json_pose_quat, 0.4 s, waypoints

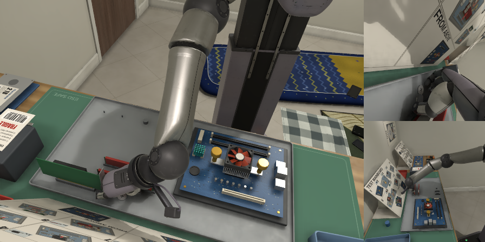R 538 -451 803, -30 -6 -95, 21 -98 0, 15, tips 14 21 90, 14 59 91, 5 37 62, -8 34 55. Base. Camera 832 -347 1361, -69 4 -73, 0 100 6
{"arm": {"position": [0.538, -0.451, 0.803], "rotation": [0.016, 0.982, 0.104, -0.155], "gripper": 0.015, "thumb": [0.014, 0.021, 0.090], "index": [0.014, 0.059, 0.091], "middle": [0.005, 0.037, 0.062], "ring": [-0.008, 0.034, 0.055]}, "base": [0.000, 0.000, 0.000]}

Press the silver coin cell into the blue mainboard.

{"arm": {"position": [0.538, -0.450, 0.802], "gripper": 0.007, "thumb": [0.014, 0.026, 0.090], "index": [0.014, 0.054, 0.091]}}
